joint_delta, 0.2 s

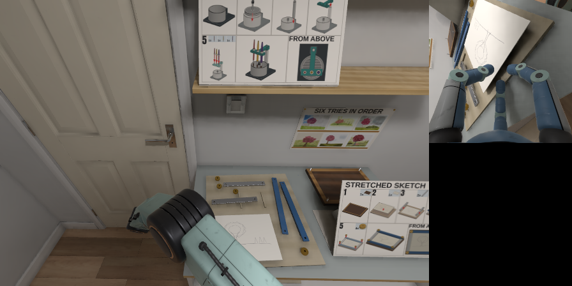R joints -49 69 71 -38 88 -21, 382 254 42, 4 -85 -53, -1 53 -85, 26, tips 0 -21 146, 18 11 147, -18 11 147. Torso joints 307. Base. Camera 56 211 771, 78 1 -63, 1 -100 0

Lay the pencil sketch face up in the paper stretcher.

R506505511495484507499t500500500i500500500m500500500 B500500500
